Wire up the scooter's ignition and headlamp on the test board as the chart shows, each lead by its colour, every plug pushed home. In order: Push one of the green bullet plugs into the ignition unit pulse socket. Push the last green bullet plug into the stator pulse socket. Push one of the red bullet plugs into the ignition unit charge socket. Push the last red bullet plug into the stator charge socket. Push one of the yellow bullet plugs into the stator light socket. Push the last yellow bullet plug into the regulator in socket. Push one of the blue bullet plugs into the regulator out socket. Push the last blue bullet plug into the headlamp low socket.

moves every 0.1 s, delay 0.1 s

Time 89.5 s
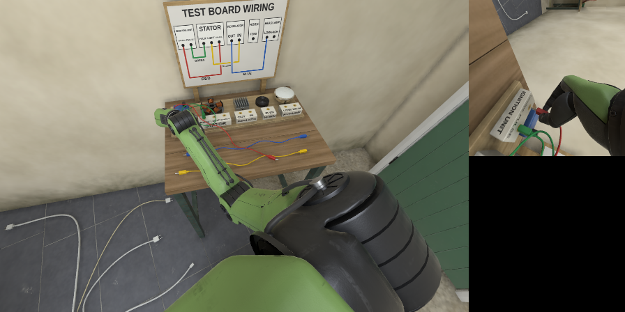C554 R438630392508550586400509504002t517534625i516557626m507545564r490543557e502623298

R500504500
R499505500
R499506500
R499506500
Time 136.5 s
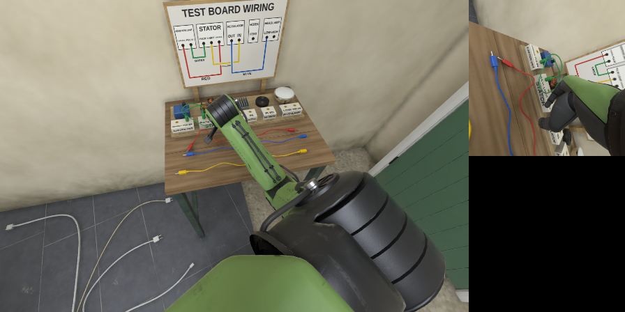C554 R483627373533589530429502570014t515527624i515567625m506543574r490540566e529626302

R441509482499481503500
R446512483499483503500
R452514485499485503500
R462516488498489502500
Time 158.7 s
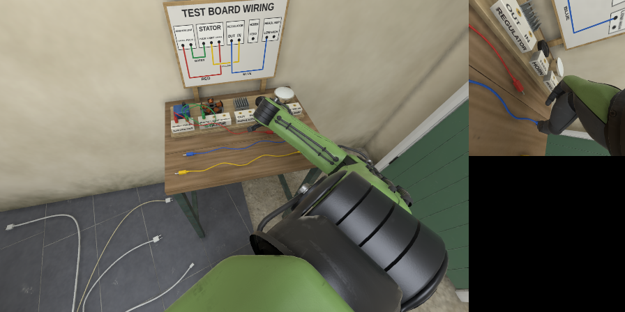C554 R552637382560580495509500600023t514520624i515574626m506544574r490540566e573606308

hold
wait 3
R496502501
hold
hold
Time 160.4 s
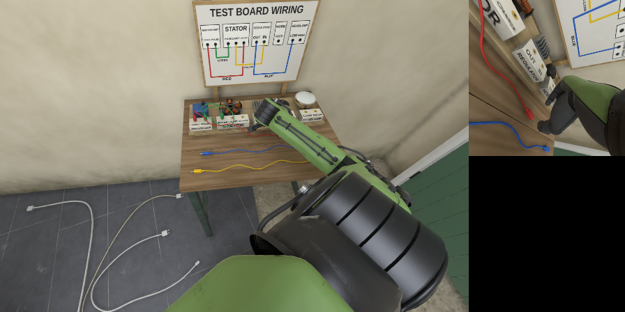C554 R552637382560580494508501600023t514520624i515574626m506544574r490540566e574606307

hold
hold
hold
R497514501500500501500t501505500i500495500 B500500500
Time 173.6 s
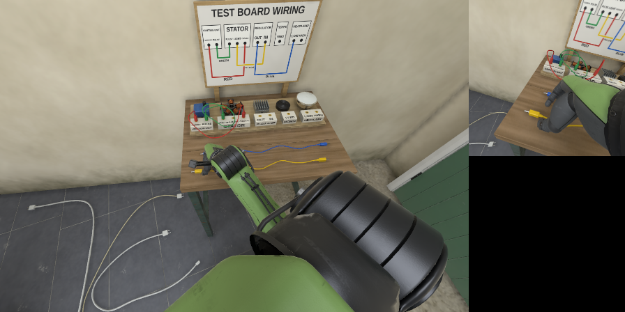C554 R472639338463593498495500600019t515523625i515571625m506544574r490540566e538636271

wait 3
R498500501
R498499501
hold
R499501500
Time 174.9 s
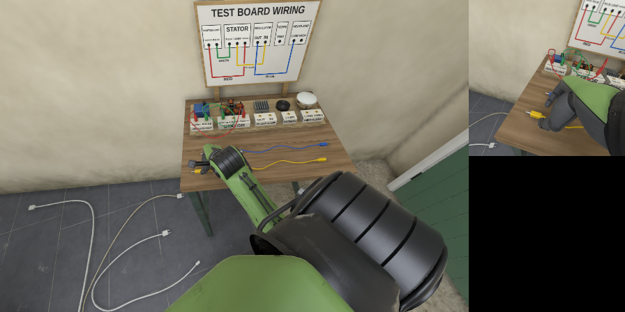C554 R470643339461592498495500600012t515528625i515567625m506544574r490540566e537636269

R492515502t499505500i500495500
R495511501500500501500t499505500i500495500
R497507500t500505500i501495500
Rt500505500i501495500
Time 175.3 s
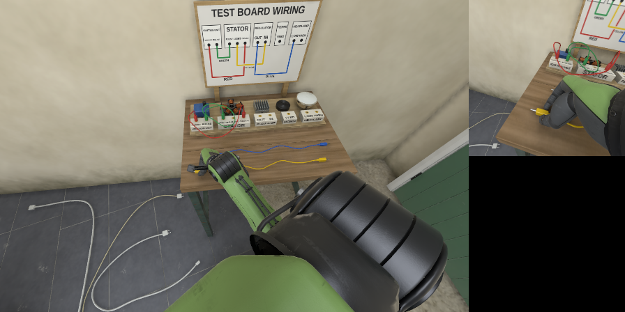C554 R467648340459591497494500600003t515534625i515560626m506544574r490540566e536636267

Rt500506500i500494500
Rt500504499i500496499
Rt501510496i501491496m500500498r500500498
Rt502515494i503486494m500500497r500500497
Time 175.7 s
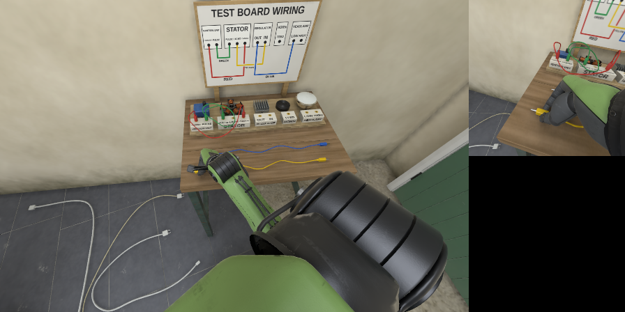C554 R467648340459591497494500600001t515535625i516559626m506544574r490540566e536636267

Rt502516494i503486494
Rm500500497r500500497
Ri502486495m500500497r500500497
Rm500500497
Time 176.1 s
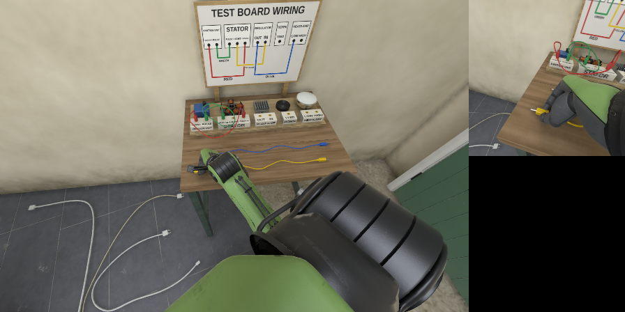C554 R467648340459591497494500600000t515536624i517558625m507544570r490540562e536636267

Rm500500497r500500497
hold
Rm500500497r500501497
hold
R500501501m500500497r500501498
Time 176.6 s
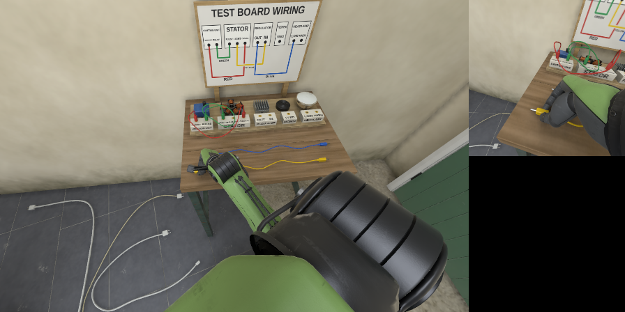C554 R467648340459591497494500600000t515536624i517558625m507544566r490541558e536636267

R500490502502499500500
R501478505505498499500t501513495i501487495m500501498r500501499
R503467509509494495500t501509497i500492497m500501498
R504464512513490491500t501507498i500493498m500501499
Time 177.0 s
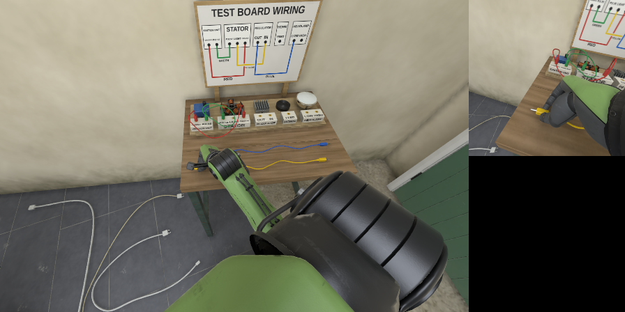C554 R468640342461592502490494599000t515536624i516558625m507545563r490542556e536636271

R505467515516487487500
R506474516516486485500m500500501r500500501
R507478517517486484500
R507480518517487484500
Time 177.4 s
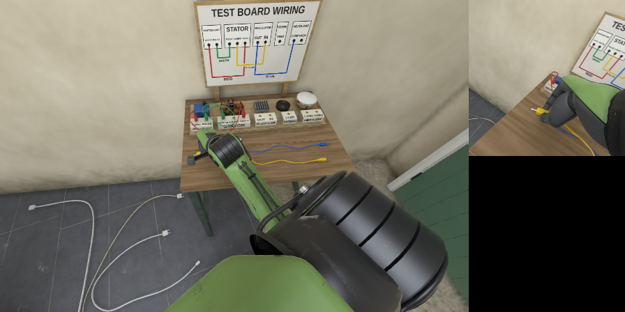C554 R471628350478596517468476592001t515536624i516559626m507545563r490542557e536634281

R508483520517487484500
R509485521517488484500
R510488522517489483500t501508498
R510490522517489483500i501492497
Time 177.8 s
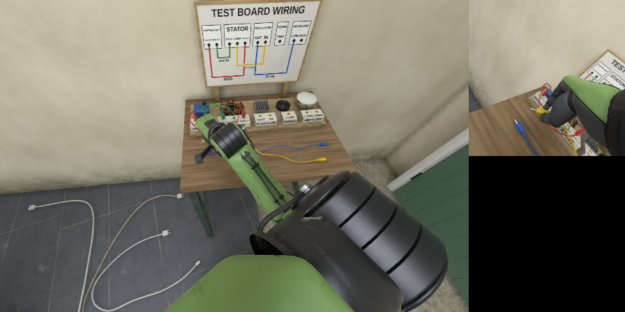C554 R476620359495592538446466577001t515536624i516559626m507545563r490542557e540631289

R510494523516489482500t501510497i502490497r500500499
R511496523516490482500t501511496i502489496
R511498524516490482500t501513496i502487496m500500499r500501499
R511501524516490481500t501514495i502486495
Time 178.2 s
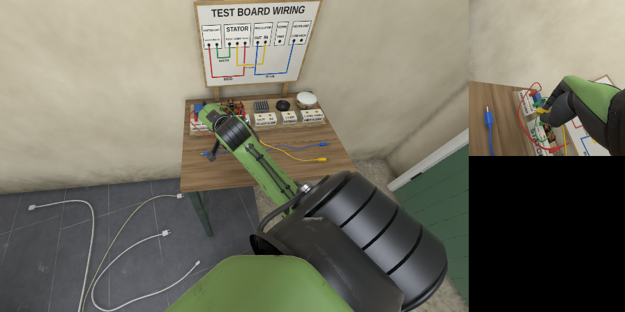C554 R482617370510580559427466559000t515536624i516558625m507545563r490543556e546628294

R512504525516490481500t501513496i502487496
R512506525516490481500t501514495i502486495
R512510525515490480500t502516495i503484494
R512513524515490480500t501513496i502487495
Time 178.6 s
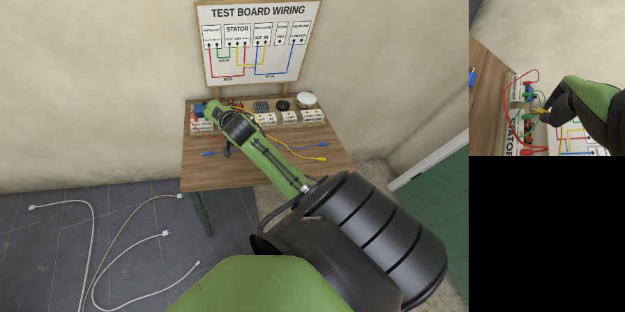C554 R488617382520561577411478541000t515536624i516558626m507545563r490543556e554624297

R511518523514491481500t501509497i502491497
R511521522512492484500t501507498i501493498
R509524519508494488500m500500501
R507525515504497492500r500499501
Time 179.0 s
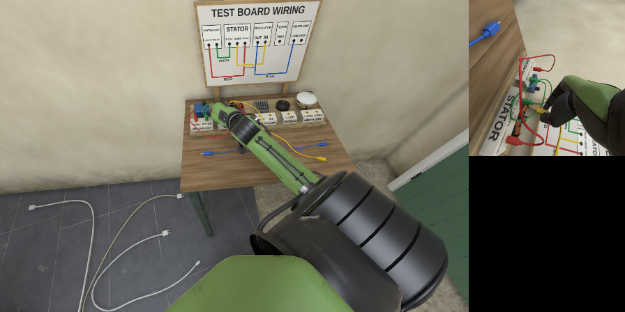C554 R493624393522542588404496527001t515536624i516559626m507545563r490543556e559622298

R503523509501499496500
R501518505
R500511500500500499500
hold
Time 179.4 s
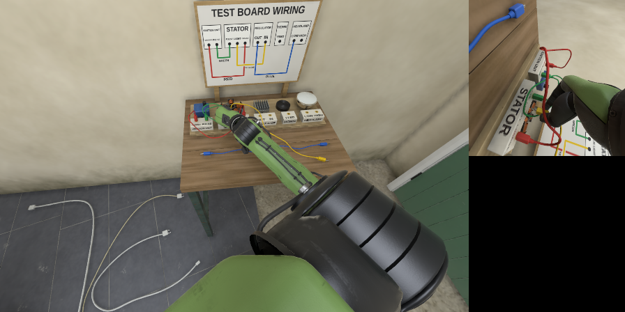C554 R494630396523541588403498526001t515536625i516559626m507545563r490542557e557622298

hold
hold
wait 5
R499504497
R499505496
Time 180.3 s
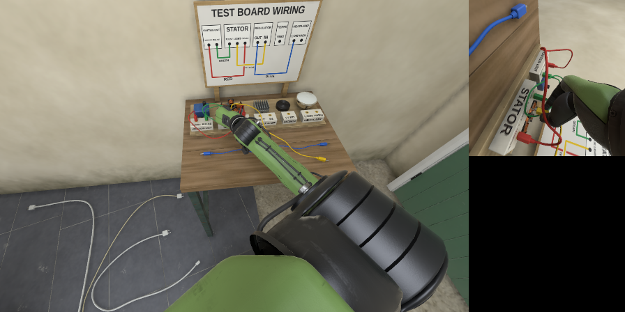C554 R494630396523541588403498526001t515536624i516559626m507545563r490542557e558622298

hold
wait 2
R499505498
R499507498
R499507499
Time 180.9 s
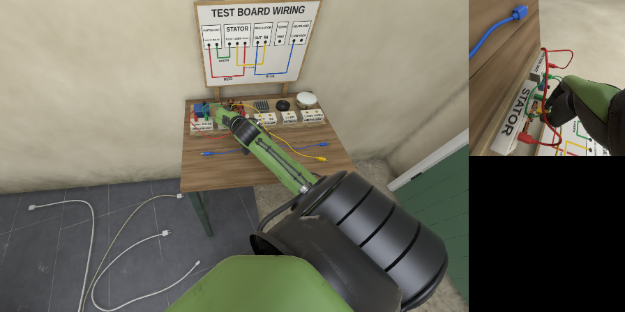C554 R494630396523541588403499526001t515536624i516559626m507545563r490542557e558623297

R500506501
R501504503
R503503503500501500500
R504503502
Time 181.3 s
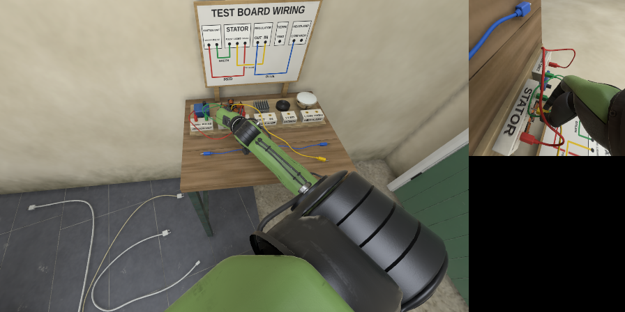C554 R495631397523541588403498526001t515536624i516559626m507545563r490542557e557622298

R503503501500501500500
R502503500
hold
hold
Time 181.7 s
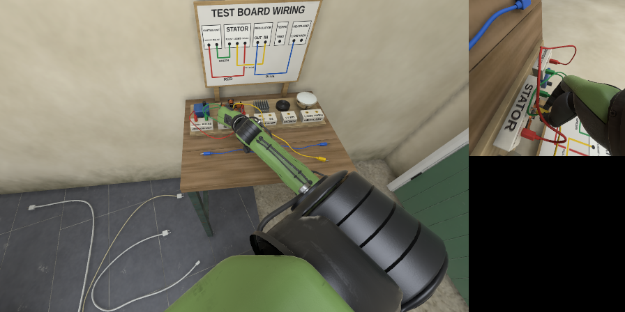C554 R497631399524541588404498527001t515536624i516559626m507545563r490542557e558622299

hold
hold
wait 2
R502503498500501500500
R505503499
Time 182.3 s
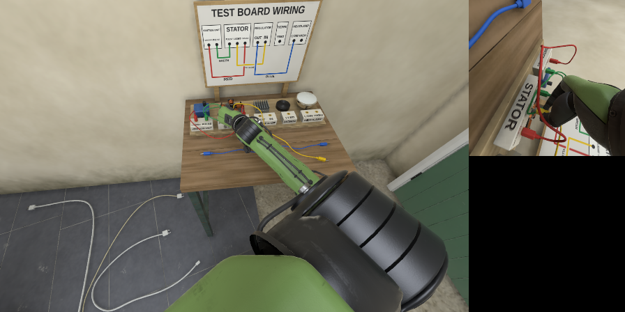C554 R497631399524541588404498527001t515536624i516559626m507545563r490542557e558621299

R507504500
R506504500
R505503499500501499500
hold
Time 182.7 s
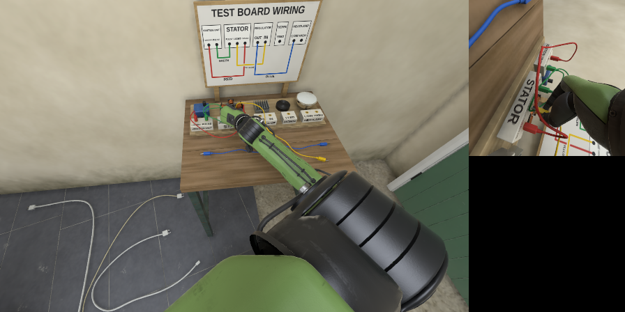C554 R500631400525541588404499528001t516536624i516559626m507545563r490542557e561620299

R497503497500500500500
R493504495
R491503495
R492503495
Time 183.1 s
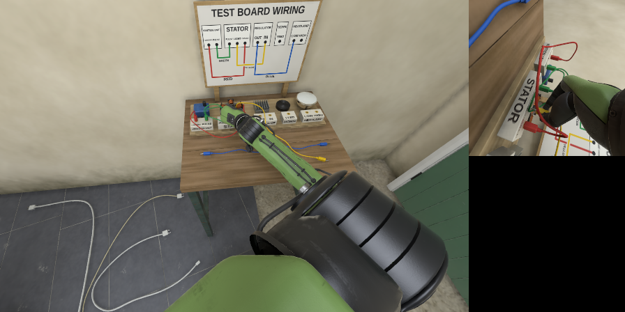C554 R498631399525541587404499528001t515536624i516559626m507545563r490542557e559621299

R494503496501499500500
hold
hold
hold
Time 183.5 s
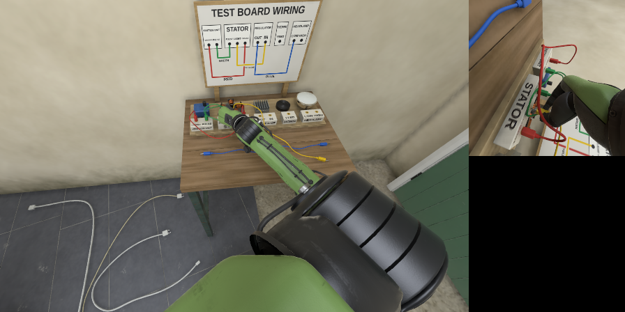C554 R497631399524541588404499527001t515536625i516559626m507545563r490542557e558622299

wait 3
R498504498
R498506498
R499507498
R499507497500500500500
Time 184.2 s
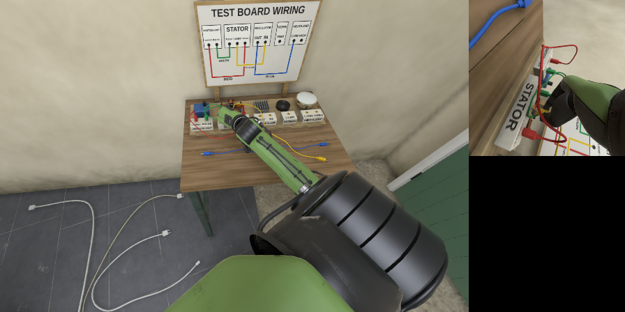C554 R497632399524541588404499527001t515536624i516559626m507545563r490542557e558622298

R499506497
hold
Rt501510497i501490497
Rt501511496i502489496
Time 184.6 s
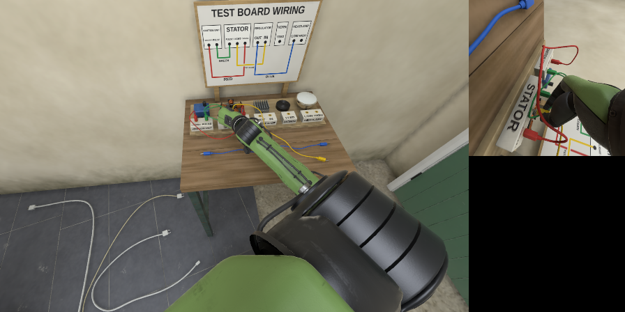C554 R496632399524541588404499527001t515536624i516559626m507545563r490542557e558622298

Rt501513496i502487496r500501499
Rt502514496i503486495
Rt502516495i503484494m500500499
Rt502516494
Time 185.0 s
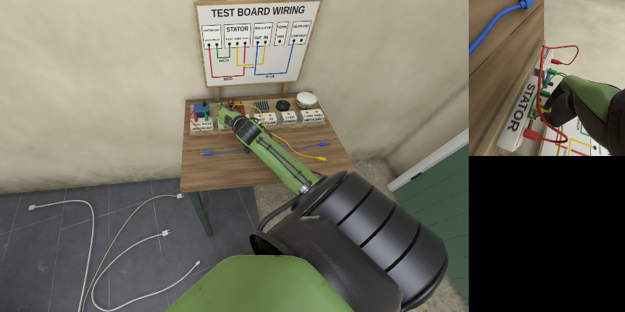C554 R496632399524541588404499527000t514537624i517559626m507545563r490543556e558622298

Rt503520493i503480492
R500505498t504529487i505471486
R501506498t504530486i505469485
R501509498i505469484
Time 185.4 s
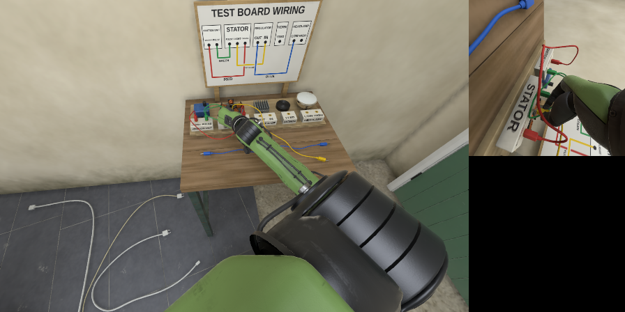C554 R497633399524541588404499527000t514538624i516559626m507545562r490543556e558622298

R502511498500500500500
R502514498
R503515498500500500500
R504516497
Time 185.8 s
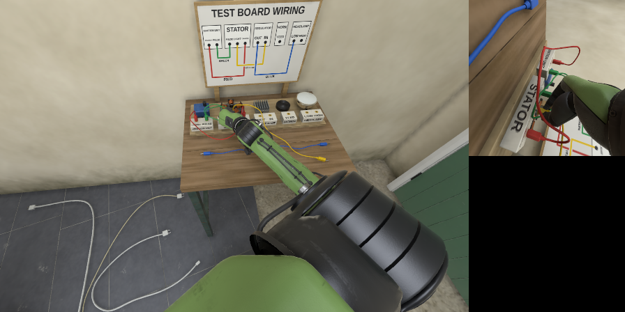C554 R497635399522541589403497525000t512539624i516559626m507545562r490543556e558622298

R505516498499500499500
R505515498
R505512498
R504512498
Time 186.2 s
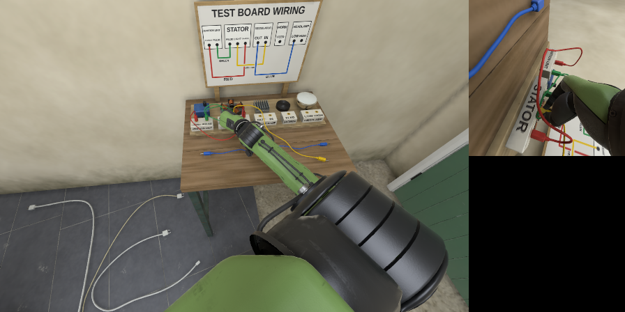C554 R498636399521540589403497525000t511539624i515560626m507545562r490543556e560622297

R502512499
R501511499
R500510500
R500508499
